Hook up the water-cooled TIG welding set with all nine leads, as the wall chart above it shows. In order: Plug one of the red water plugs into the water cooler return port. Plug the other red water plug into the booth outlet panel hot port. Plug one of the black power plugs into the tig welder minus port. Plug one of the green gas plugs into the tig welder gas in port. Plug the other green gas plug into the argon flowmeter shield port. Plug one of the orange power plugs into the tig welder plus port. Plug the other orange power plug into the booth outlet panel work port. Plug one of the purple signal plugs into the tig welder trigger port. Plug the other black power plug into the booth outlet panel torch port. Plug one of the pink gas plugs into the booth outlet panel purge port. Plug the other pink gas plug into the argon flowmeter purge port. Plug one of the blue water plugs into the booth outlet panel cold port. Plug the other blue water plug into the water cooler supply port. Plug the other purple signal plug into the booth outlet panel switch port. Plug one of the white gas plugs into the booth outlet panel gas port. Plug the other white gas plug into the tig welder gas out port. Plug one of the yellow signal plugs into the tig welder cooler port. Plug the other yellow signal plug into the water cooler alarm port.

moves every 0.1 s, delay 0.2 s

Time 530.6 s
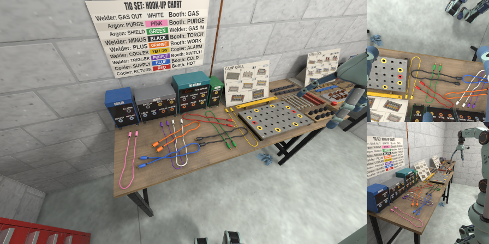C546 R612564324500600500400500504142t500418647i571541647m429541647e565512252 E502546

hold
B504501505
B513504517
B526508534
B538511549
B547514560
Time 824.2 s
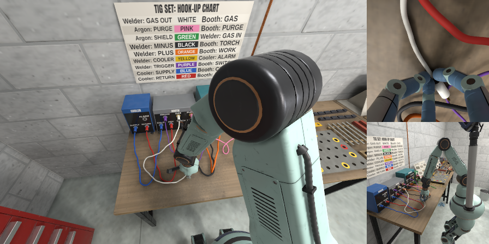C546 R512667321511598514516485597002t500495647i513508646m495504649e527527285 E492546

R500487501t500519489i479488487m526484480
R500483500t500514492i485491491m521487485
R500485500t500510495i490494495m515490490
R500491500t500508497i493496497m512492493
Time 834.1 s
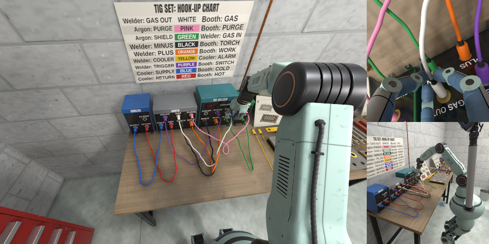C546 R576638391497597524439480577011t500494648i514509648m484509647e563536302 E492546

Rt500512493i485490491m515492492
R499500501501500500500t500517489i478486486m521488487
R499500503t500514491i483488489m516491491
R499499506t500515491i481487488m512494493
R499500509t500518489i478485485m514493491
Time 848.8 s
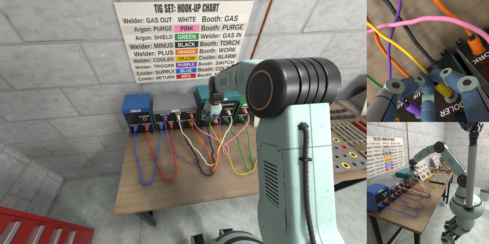C546 R541637385501599515450487586000t500495647i511506647m494504649e548534299 E492546

R500500504t500515491i482490489m522487484
Rt500518489i479488486m525485481
Rt500521487i476487483m528484477
Rt500523485i473485480m531482474
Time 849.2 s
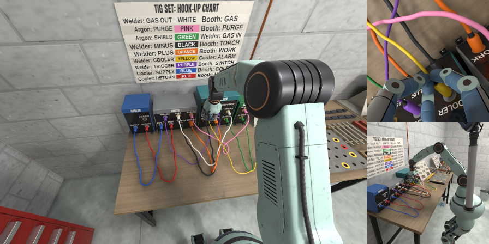C546 R541637386501599515450487586000t500495647i511506647m494503649e548535300 E492546

Rt500526481i469483475m535480468
R499500505t500527480i468482473m536479466
R499500508
R498500509t500527481i469483474
R498500510
R498500512
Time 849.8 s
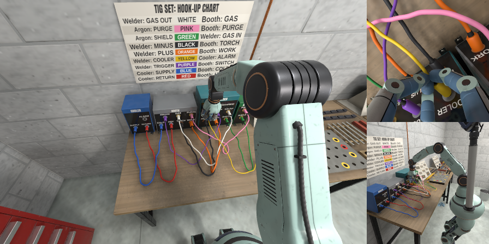C546 R541637387501599515450488586000t500495647i511504646m494502649e547536302 E492546

R498500513
R499500510
hold
R500500505t500529480
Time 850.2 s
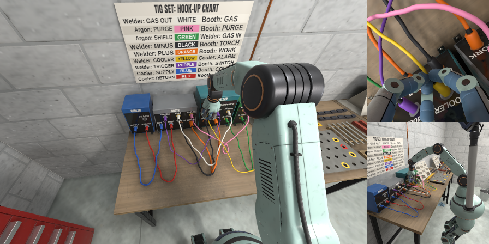C546 R540637389501599514450488586000t500494647i511504646m494501648e547537304 E492546

R500500501
R500499498
R500499497m535481467
R500499498
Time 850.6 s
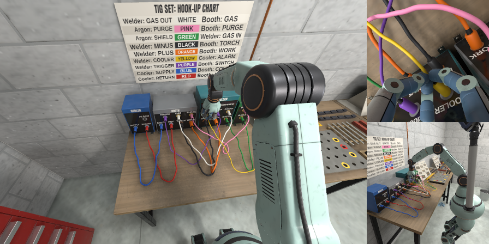C546 R541637388501599515450488586000t500494647i511504646m495502648e547536302 E492546

hold
hold
Rt500524483i471484477m532481470
Rt500510491i483491488m517490484
Rt500492498i500501497m496502495
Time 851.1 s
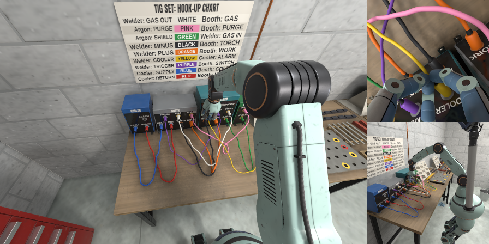C546 R541637387501599516450487586000t500495647i510505646m495503649e547535301 E492546

R500499497t500484500i508505500m487507498
R501498495t500483501i508507501m486509499
R501496492t500484502i507506501m489507501
R501491492t500493501i503503501m495503501
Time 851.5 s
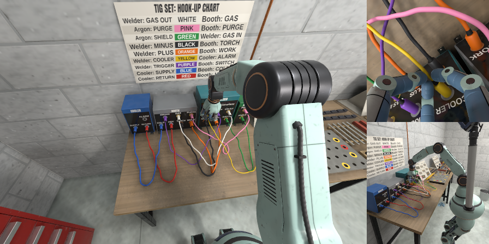C546 R541637386501599515450487586018t500482646i516508646m486507645e547535300 E492546

R503486492t500500501i501500500m499501501
R511483490t500503500i499499500
R521481488
R535488490498500500500
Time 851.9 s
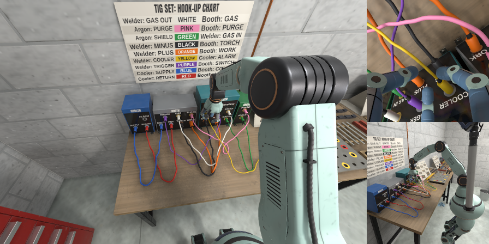C546 R544630382501599516450487586028t500478647i519511646m481511647e549531296 E492546

R546497496497500500500t500501500
R551502500497501500500
R551504500498500500500
R552504500498500500500
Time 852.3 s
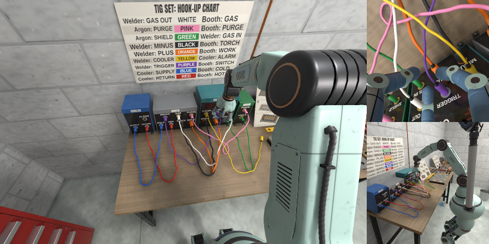C546 R564629380500599512450489586026t500479647i518510646m481511647e555529294 E492546

R552504499497500500500
R552503500
R552504500498500499500
R552504500498500499500
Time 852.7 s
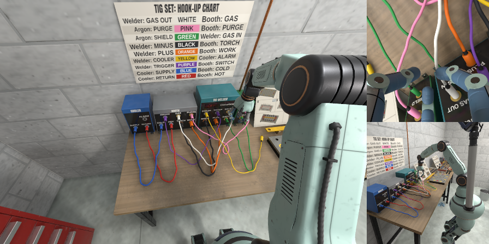C546 R583630380500600509450492586026t500479647i518510646m481511647e565532297 E492546

R552504500497500500500
R552504500
R552504500498501500500
R551504500497501499500
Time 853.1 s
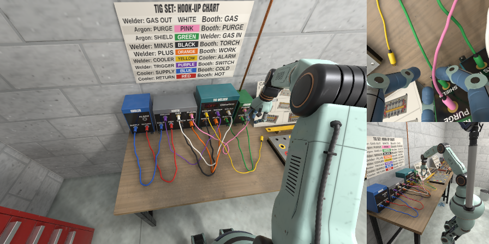C546 R606632379499600506450495586026t500479647i518510646m481511647e575539301 E492546

R549507500497500499500
R538513500
R526518500
R512516500
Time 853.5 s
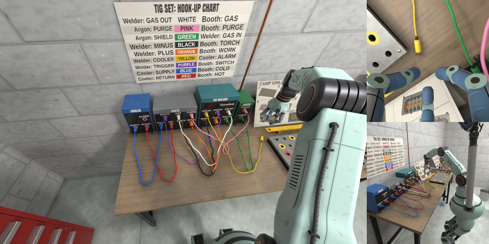C546 R626635379499600502451498587026t500479647i518510646m481511647e586548305 E492546

R503512499
R500506500
hold
hold
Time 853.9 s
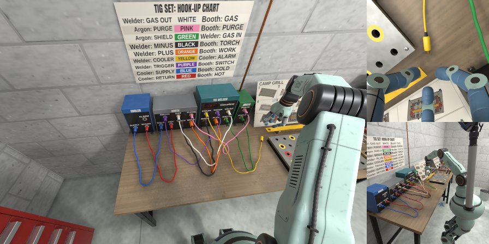C546 R630640379500600502451498587026t500479647i518510646m481511647e588551306 E492546

hold
R497505495500504500500
R493511490500509500500
R490515486500512500500
R489519484500515500500
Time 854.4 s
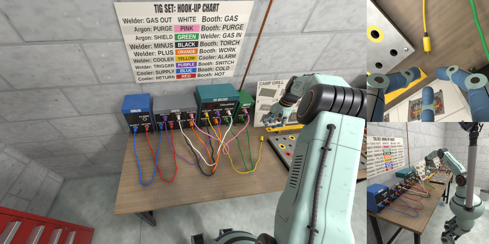C546 R629642378500600502454498589026t500479647i518510646m481511647e587550306 E492546

R488520483500516500500
R488520482499516500500
R490517484499514500500
R492513488500511500500
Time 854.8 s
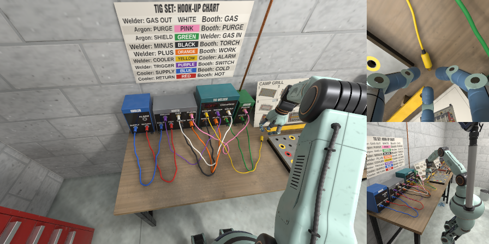C546 R624650371501600502475498597026t500479647i518510646m481511647e585546304 E492546

R495508492500507500500
R497506495500505500500
R499503498
hold
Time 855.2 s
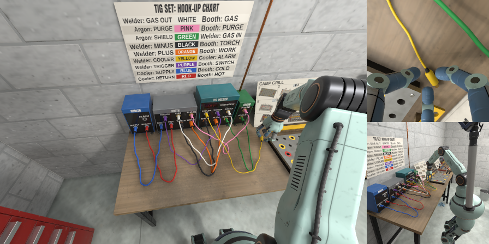C546 R621655366501600502489498599026t500479647i518510646m481511647e584544303 E492546

hold
R505510497
R510520495
R509524496
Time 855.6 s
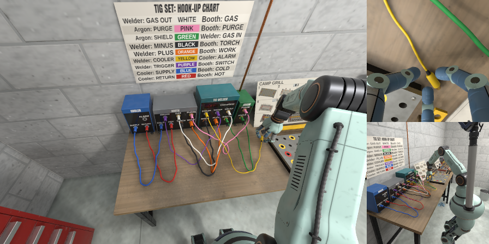C546 R621656366501600502491498600026t500479647i518510646m481511647e585545303 E492546

R504522498
R500517499500500500500
R500510500
R501506500m496500501
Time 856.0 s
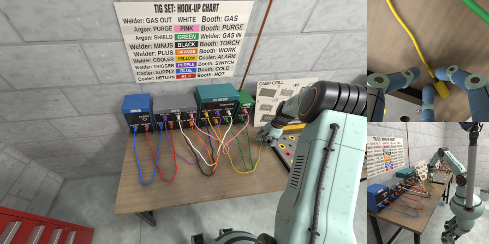C546 R623665364501600502490498600024t500479647i518510646m485511646e587549306 E492546

hold
Rm493500502
Rm492500502
R502502501t500505500i496498500m499497502
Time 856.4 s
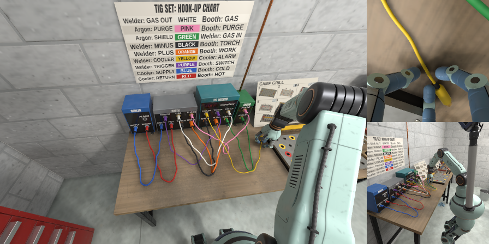C546 R623667364502600502490498600023t500479647i518510646m486511645e587550306 E492546

R504503504501500501500m501497501
R505504506502500500500t500505500i496498500m502497501
R503504505504501499500t500505500i496498500m502497501
R500503503505501498500t500505500i496498500m501498501
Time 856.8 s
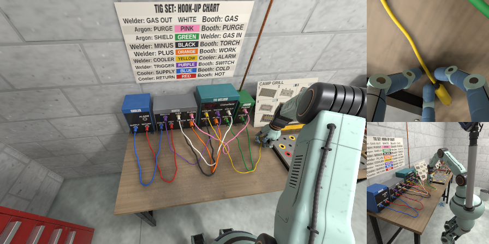C546 R624667365502600503490497599015t500483647i515509646m490507646e588550306 E492546

R500503502505500498500i496498500m502498501
R499503501504500499500t500504500i496497500m504497500
R499503501t500503501i496498500
R499503501501500500500t500504501i495497500m505497500
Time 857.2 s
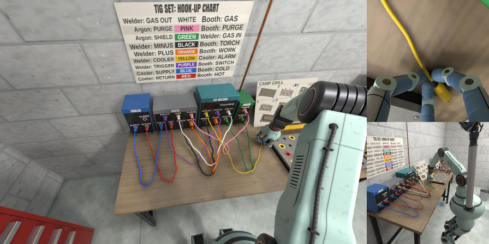C546 R624667366505599510490491599007t500489646i512507647m491505647e587548305 E492546

Rt500504500i494497499m506497499
Rt500506500i496498499m507497499
Rt500505499i498499498m508497498
Rt500512494i484491491m516492490
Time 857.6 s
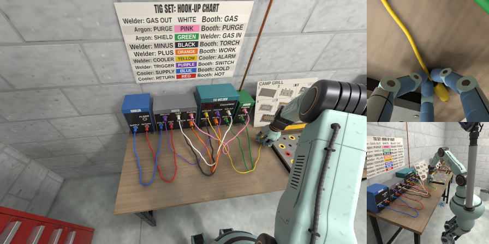C546 R624667366505599511490489599004t500491648i511506648m492503648e587547305 E492546

Rt500521487i471483480m528485478
Rt500527481i463478470m535481467
hold
Ri466480471
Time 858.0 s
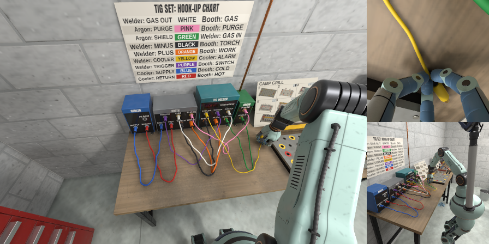C546 R624667366505599511490489599000t500494647i509506647m494502648e587548305 E492546

R500503501
R500496501
R500489501
R499485500
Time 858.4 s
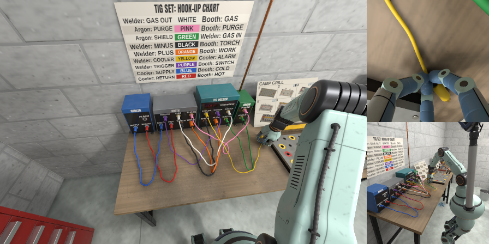C546 R624667366505599511490489599000t500494647i509505647m494501648e587547305 E492546

R499486500
R500492500
hold
R500500500
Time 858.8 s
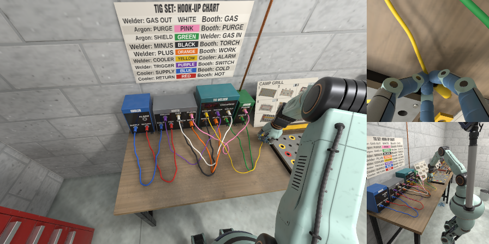C546 R624661366505599511490489599000t500494647i508505647m495502648e585544303 E492546

hold
R500498499
R498490492
R495480483500499500500
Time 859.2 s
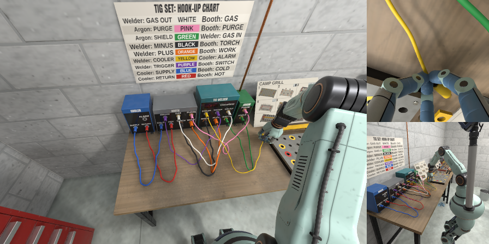C546 R624661366505599511490489599000t500494647i508505647m495502648e585544302 E492546

R492468474
R491462468500499500500
R488459466
R485459466499498500500
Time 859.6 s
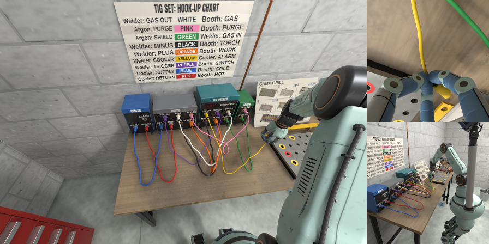C546 R621649356505599512489489599000t500494647i508505647m495502648e581532292 E492546

R480460467
R475462468499499501500
R469465470500498501500
R464468473500496500500
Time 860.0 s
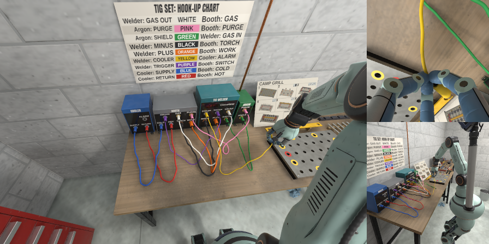C546 R612632341505599512487489598000t500494647i508505647m495502648e570519276 E492546

R459471476499496500500
R455474478499496501500
R453478481499496501500
R451480483499496501500
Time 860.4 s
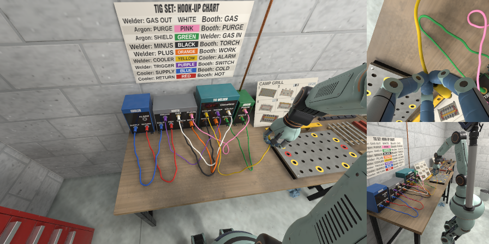C546 R595619330505599513481488598000t500494647i508505647m495502648e558511258 E492546

R450480483500496501500
R450480483500496501500
R449481484499496501500
R449483486499496501500
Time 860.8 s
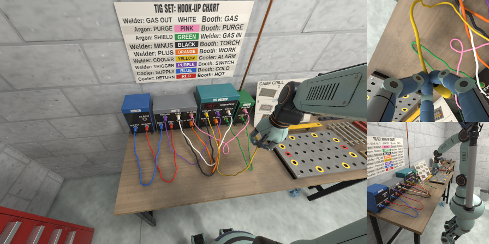C546 R574611323504599513476488596000t500494647i508505647m495502648e551508241 E492546

R447485487500496501500
R445488488500496501500
R446491491500496501500
R445493494500496501500
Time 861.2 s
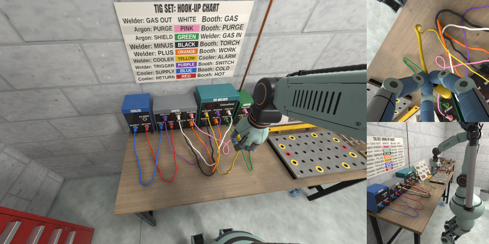C546 R552604317504599514470488595000t500494647i508505647m495502648e554508229 E492546

R443495496499497501500
R442498497499497501500
R442501499500496501500
R442503501500496501500
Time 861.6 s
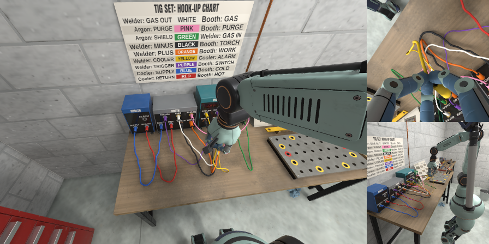C546 R528602315504599514466489593000t500494647i508505647m495502648e559508233 E492546

R441503501500496502500
R443504501500496502500
R443504502500496501500
R443504503500496501500
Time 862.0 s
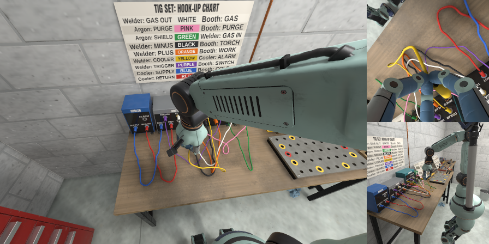C546 R501604315502599514460488591000t500494647i508505647m495502648e554509245 E492546

R443506505500496501500
R444508509500496501500
R445511514500496501500
R448515520500497501500
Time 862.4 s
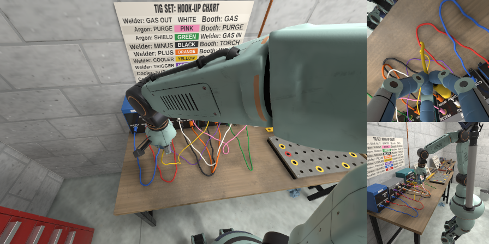C546 R477606318502599514455488588000t500494647i508505647m495502648e541512257 E492546

R454519527501498501500
R460522534501498501500
R467524539501497501500
R473527543
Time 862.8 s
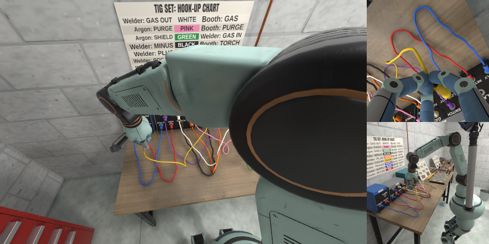C546 R459614330501599514452488587000t500494647i508505647m495502648e524520270 E492546

R479529545
R484531545500499501500
R490533546
R494532546
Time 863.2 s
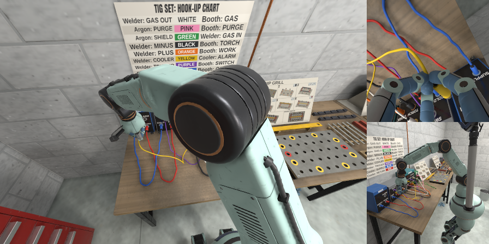C546 R451624347501599514450489586000t500494647i508505647m495502648e511534284 E492546

R496526541
R496519534
R497511524
R498506516
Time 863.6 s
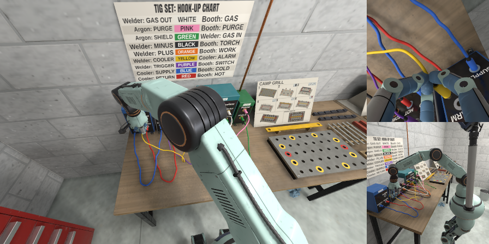C546 R449635364501599514450489586000t500494647i508505647m495502648e505549295 E492546

R499503508
hold
R500500500501500500500
hold
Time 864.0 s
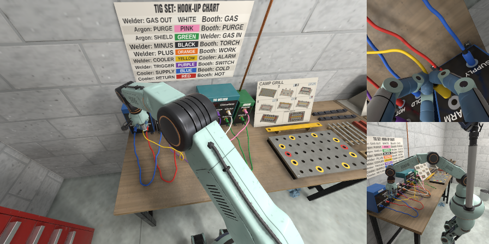C546 R449637368500599514450488586000t500494647i508505647m495502648e504552297 E492546

hold
hold
hold
hold
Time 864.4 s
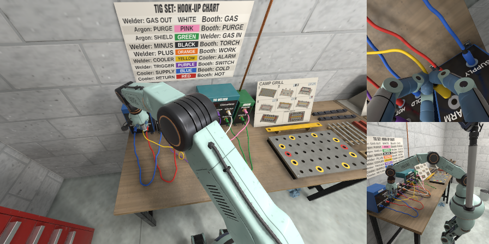C546 R449637368500599515450487586000t500494647i508505647m495502648e504552297 E492546

hold
hold
hold
R500501501501499500500
R500501502502498500500
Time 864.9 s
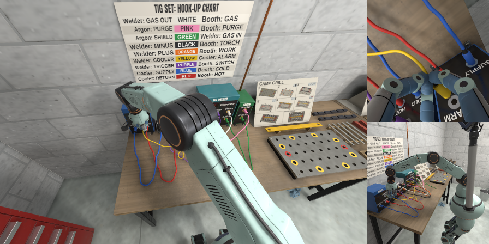C546 R449637368500599515450487586000t500494647i508505647m495501648e504552297 E492546

R500501502502498500500
R501500501502499500500
hold
R500500500
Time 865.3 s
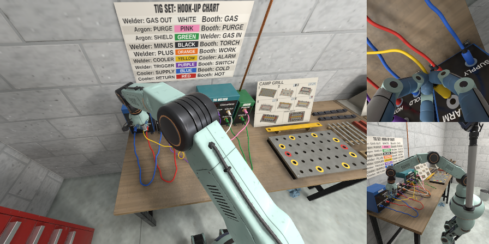C546 R449637369500598518448485584000t500494647i508505647m495501648e505551297 E492546

hold
hold
R499498501
R499497502
hold
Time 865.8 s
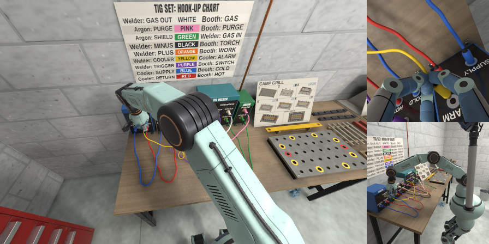C546 R449637369500598518448485584000t500494647i508505647m495501648e505551297 E492546

R500499501
R499499503
R499500505
R500501506
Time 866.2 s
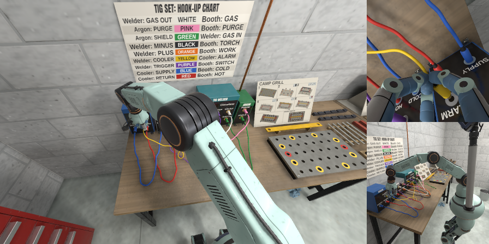C546 R448636370500598518448485584000t500494647i508505647m495501648e504552297 E492546

R500501506
R499500507
R499500506
R500500504501500500500i468481472
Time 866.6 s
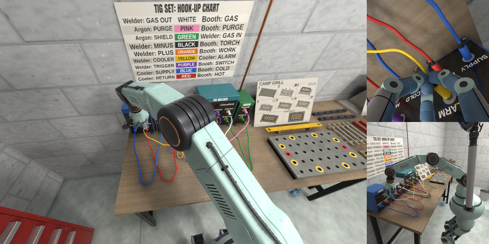C546 R448637373500598518448485584000t500494647i508505647m495501648e504555299 E492546

hold
hold
hold
R500500504
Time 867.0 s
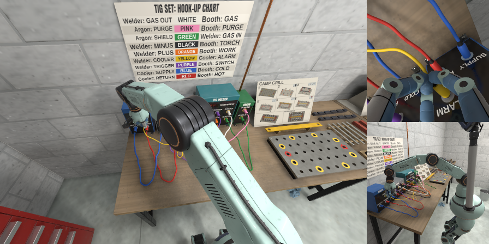C546 R448637374500598518448484584000t500494647i508505647m494501648e504555299 E492546

R499500508
R499501510
R499501511i469482473m534483469
R499500513t500523485i472484478m530486475
R499500513t500520488i477487483m525489481
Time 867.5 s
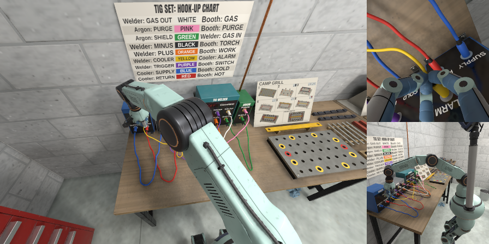C546 R448637375500598518448485584000t500492647i508504647m494500648e503558301 E492546

R499500511t500516491i481490488m521492486
R500500508t500513494i486494493m516496491
R501501503t500510495i490497495m512499494
R502501498t500510495
